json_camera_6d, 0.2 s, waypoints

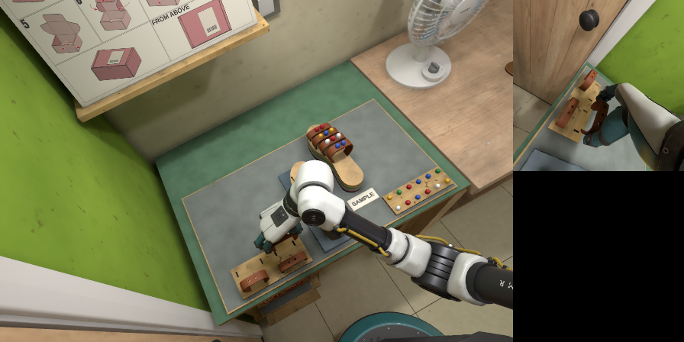R 65 173 806, 17 46 87, -88 46 -8, 75, tips 15 1 125, 24 91 126, 6 91 125, -10 41 58, -21 40 53. Base. Camera 896, -17 -46 -87
{"arm": {"position": [0.065, 0.173, 0.806], "rotation": [0.440, 0.756, -0.485, -0.882, 0.465, -0.076], "gripper": 0.075, "thumb": [0.015, 0.001, 0.125], "index": [0.024, 0.091, 0.126], "middle": [0.006, 0.091, 0.125], "ring": [-0.010, 0.041, 0.058], "little": [-0.021, 0.040, 0.053]}, "base": [0.000, 0.000, 0.000]}

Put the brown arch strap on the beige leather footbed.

{"arm": {"position": [0.123, 0.080, 0.824], "rotation": [0.460, 0.789, -0.407, -0.878, 0.472, -0.077], "gripper": 0.060, "thumb": [0.015, 0.011, 0.126], "index": [0.023, 0.085, 0.126], "middle": [0.006, 0.086, 0.125], "ring": [-0.011, 0.042, 0.056], "little": [-0.021, 0.041, 0.051]}, "base": [0.000, -0.001, 0.000]}
